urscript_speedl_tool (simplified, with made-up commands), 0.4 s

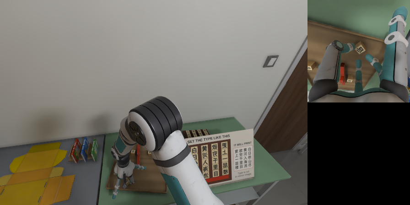R -150 815 410, 0 100 0, -72 0 69, 40, tips 0 -28 147, 105 -34 136, 16 23 147, -16 23 147, -106 -34 135. Base. Camera 876, 0 58 81, 100 0 0

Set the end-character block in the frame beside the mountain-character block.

speedl(in_tool([-0.003, -0.001, 0.001, 0.00, 0.00, 0.00]), a=5)
rq_move(191)
set_thumb([0.000, 0.000, 0.000])
set_index([0.000, 0.000, 0.000])
set_middle([0.000, 0.000, 0.000])
set_ring([0.000, 0.000, 0.000])
set_little([0.000, 0.000, 0.000])
set_base([0.000, 0.000, 0.000])
